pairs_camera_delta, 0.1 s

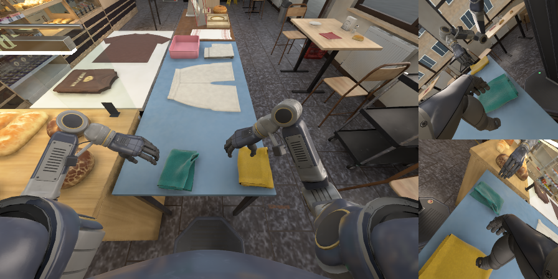R 128 59 562, 13 59 80, -99 0 16, 70, tips 15 4 125, 21 89 126, 4 89 125, -12 90 121, -27 92 108. L -251 85 542, 17 58 79, -98 2 20, 70, tips 15 -4 124, 21 -89 126, 4 -89 125, -13 -90 121, -27 -92 108. Base. Head 0 54. Camera 614, 0 -58 -81

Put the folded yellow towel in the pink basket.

R: position x=+0 y=+0 z=+0 grip=-3 thumb thumb_x=+0 thumb_y=+2 thumb_z=+0 index index_x=+0 index_y=-3 index_z=+0 middle middle_x=+0 middle_y=-4 middle_z=+1 ring ring_x=+0 ring_y=-5 ring_z=+0 little little_x=+0 little_y=-4 little_z=+1 | L: position x=+0 y=+0 z=+1 grip=-4 thumb thumb_x=+0 thumb_y=-4 thumb_z=+0 index index_x=+0 index_y=+3 index_z=+0 middle middle_x=+0 middle_y=+4 middle_z=+0 ring ring_x=+0 ring_y=+5 ring_z=+0 little little_x=+0 little_y=+6 little_z=+1 | base forward=+0 left=+0 turn_left=+0.0
